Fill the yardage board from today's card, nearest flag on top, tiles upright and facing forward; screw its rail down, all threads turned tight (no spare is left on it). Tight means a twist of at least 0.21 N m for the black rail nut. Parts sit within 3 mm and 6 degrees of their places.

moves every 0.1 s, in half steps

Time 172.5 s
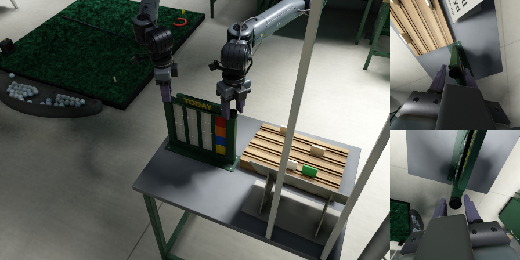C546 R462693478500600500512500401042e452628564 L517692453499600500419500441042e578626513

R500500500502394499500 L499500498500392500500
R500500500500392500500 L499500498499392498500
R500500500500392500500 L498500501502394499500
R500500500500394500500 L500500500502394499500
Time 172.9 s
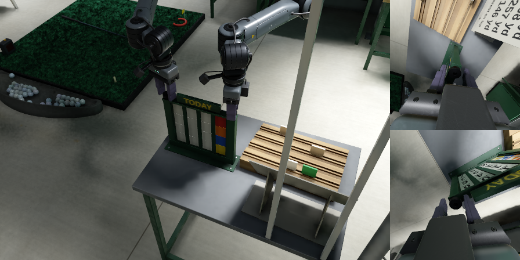C546 R462693478500600500581500441042e452628559 L516692453500600500488500401042e574627510

R500500500500394500500e501502483 L500500500500394500500e491502489
R500500500502394499500e506500494 L502500499500394500500e499500496
R501500502502404499460e507500500 L504502502502402499460e501500497
R500500500500440500460 L500500500500440500460
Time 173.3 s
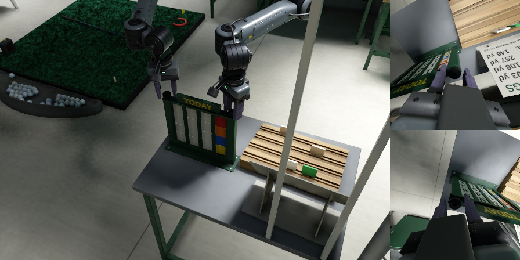C546 R462693478500600500599500510042e452628557 L517692452500600500558500419042e573628509

R497500499500476500460 L498500501500476500460
L500500500
L502500499500500500462
R498500501500500500471
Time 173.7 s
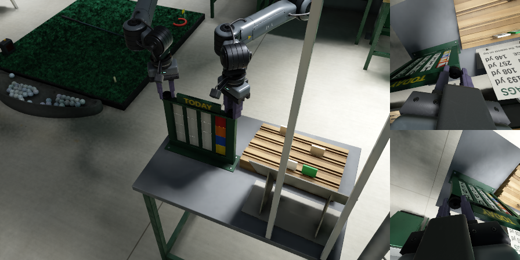C546 R462693478500600500599500516028e452628557 L517692452500600500562500422029e572628509

hold
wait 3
R500500500501546502500 L498500501500546500500
R500500500501592502500 L500500500500592500500
R500500500500608500500 L500500500500608500500
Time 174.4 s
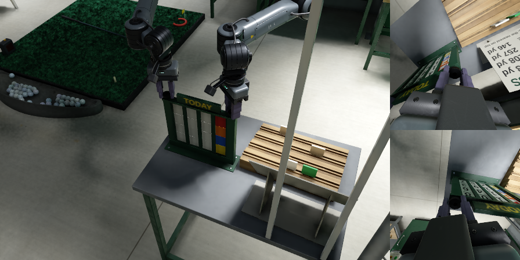C546 R462693478500600500598500482028e452628559 L517692452500600500533500406029e574627510

R500500500500608500500 L498500501500608500500
R500500500500608500500 L498500501500608500500
R500500500500610500500 L498500501500608500500
R500500500500610500500 L498500501500610500500
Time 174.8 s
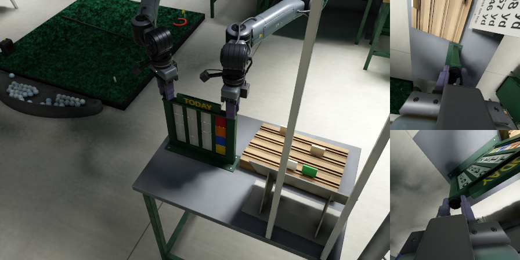C546 R462693478500600500554500416028e453628564 L517693452500600500453500411029e578627512

R498500501500608500500 L498500501500610500500
R498500501500606500500 L498500501500608500500
R498500501500608500500 L498500501500608500500
R498500501500608500500 L498500501500608500500
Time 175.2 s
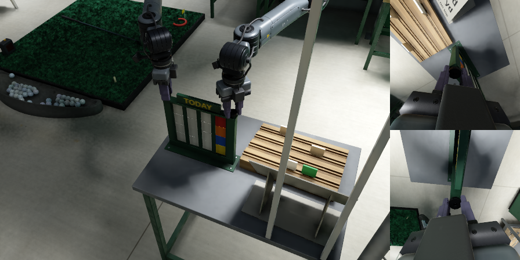C546 R462693478500600500474500403028e453627567 L517693452500600500403500475029e580626514

R498500501500606500500 L498500501500606500500
R498500501500608500500 L500500500500606500500
R498500501500608500500 L500500500500608500500
R498500501500608500500 L500500500500608500500
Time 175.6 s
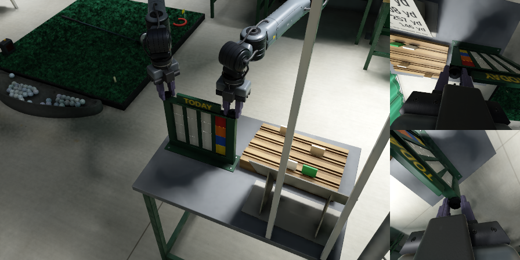C546 R462693478500600500412500453028e452627568 L516693452500600500416500554029e581626515

R498500501500606500500 L500500500500608500500
R498500501502606499500 L500500500500606500500
R499500503502608499500 L500500500500606500500
R499500503500608500500 L500500500500606500500
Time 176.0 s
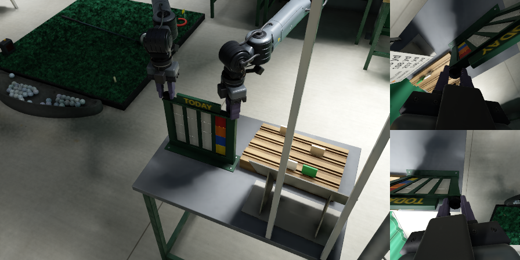C546 R462693478500600500405500533028e452627566 L516693452500600500482500598029e580626514

R499500503500608500500e504504478 L500500500500608500500
R501500502500608500500 L500500500500608500500
R500500500502606499500 L500500500500606500500
R500500500502608499500 L500500500500608500500
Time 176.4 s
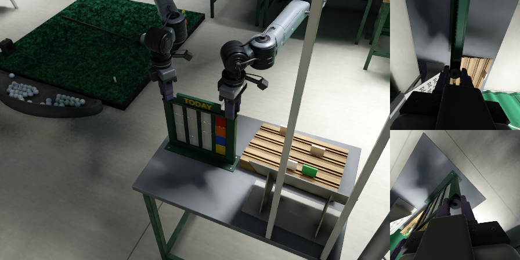C546 R462693478500600500460500591028e453628561 L516693452500600500560500580029e577627511

R500500500500608500500 L500500500500608500500e484504472
R501500502500606500500e512500482 L500500500500606500500
R501500502500606500500e504500492 L500500500500608500500e493502483
R501500502500608500500e500500500 L500500500500608500500e501500494
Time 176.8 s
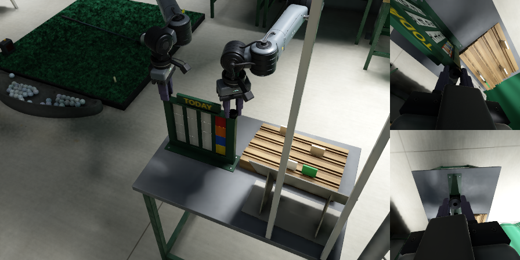C546 R462693478500600500539500592028e456628558 L516693452500600500599500511029e574628507

R500500500500602500514e499500498 L500500500500600500513e503500501
R501500502500562500500 L500500500500562500500
R500500500500520500500
hold
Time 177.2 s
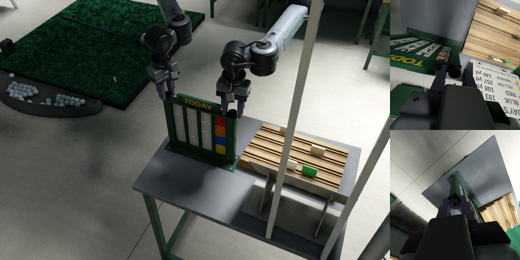C546 R462693478500600500578500563028e456628557 L516693452500600500593500463042e574628507

L498500501500500500500
R500500500 L500500500
R500500500500492500500 L500500500500492500500
R500500500500456500500 L500500500500454500500
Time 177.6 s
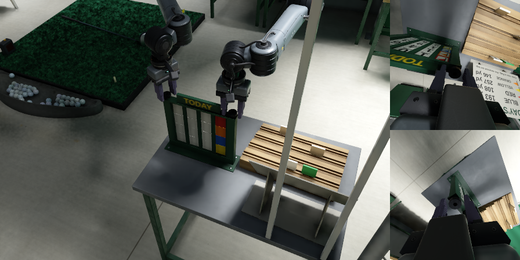C546 R462693478500600500576500565042e456628558 L516693452500600500594500465042e574628507

R500500500500416500500 L498500501500414500500
R499500503500398500500 L499500503500396500500
R499500503500394500500 L500500500500392500500
R500500500500394500500 L502500499500392500500
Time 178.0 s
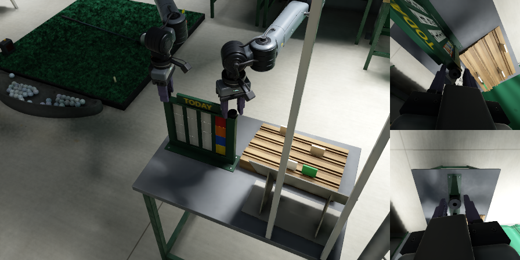C546 R462693478500600500515500599042e453628562 L516693452500600501593500537042e576627511

R499500498500394500500 L500500500498392501500
R502500499499396498500 L500498500497394499500
R501500502499396498500 L502500499499394498500
R500500500500396500500 L500500500500392500500
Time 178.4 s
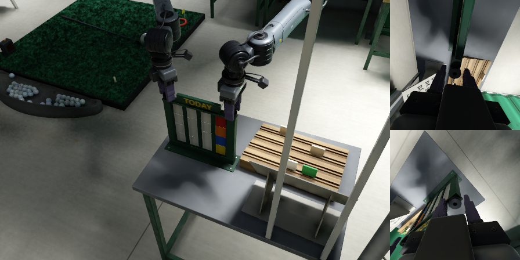C546 R462693478500600500439500580042e452627566 L516693452500600500537500593042e580626514

R497500499500396500500 L500500500500392500500
R500500500500394500500 L500500500500394500500
R501500502500394500500 L500500500500394500500
R500500500500396500500 L500500500500392500500
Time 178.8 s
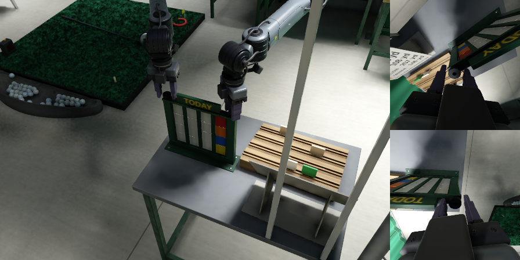C546 R462693478499600500401500511042e452627568 L516693452500600500457500590042e580626515

R501500497502396499500 L500500500500392500500
R502500499502394499500 L500500500500392500500
R500500500500396500500 L500500500500394500500
R498500501499396498500 L500500500500394500500
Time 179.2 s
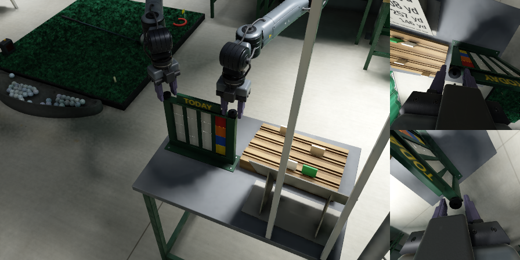C546 R462693478500600500423500436042e452627567 L516693453500600500404500529042e580626515

R499500498500394500500 L500500500499392498500
R502500499500396500500 L499500498499392498500
R500498500500396500500 L499500498500394500500
R501500502502396499500 L498500501500394500500
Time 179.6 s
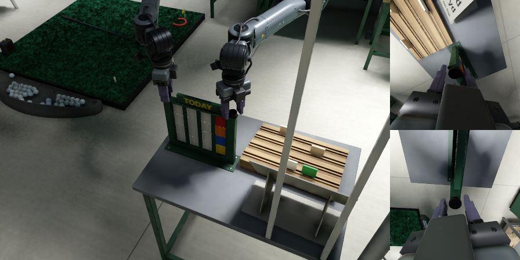C546 R462693478500600500492500400042e452628565 L516693452500600500413500450042e578626513

R500500500502394499500 L500500500500392500500
R499500498500394500500 L502500499500392500500
R500500500500396500500 L498500501500394500500
R498500501500398500500 L498500501500394500500
